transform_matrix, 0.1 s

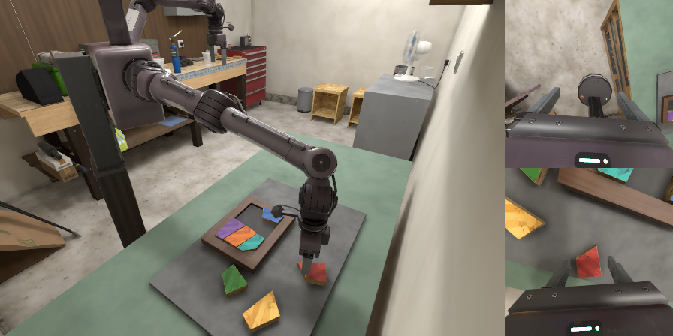R 258 -785 73, 0 1 -100, 72 69 1, 70. L 494 130 435, 0 0 -100, 0 -100 0, 110. Base. Camera -109 -1083 638, 47 71 -53, 83 -55 -1
right matrix: -0.694 0.720 0.002 0.258 0.720 0.694 0.012 -0.785 0.008 0.010 -1.000 0.073; gripper: 0.070
left matrix: 1.000 0.000 0.000 0.494 0.000 -1.000 0.001 0.130 0.000 -0.001 -1.000 0.435; gripper: 0.110
base: 0.000 0.000 0.000

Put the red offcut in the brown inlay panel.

right matrix: -0.721 0.693 0.000 0.267 0.693 0.721 0.001 -0.801 0.001 0.001 -1.000 0.069
left matrix: 1.000 0.000 -0.001 0.496 0.000 -1.000 0.000 0.130 -0.001 0.000 -1.000 0.434
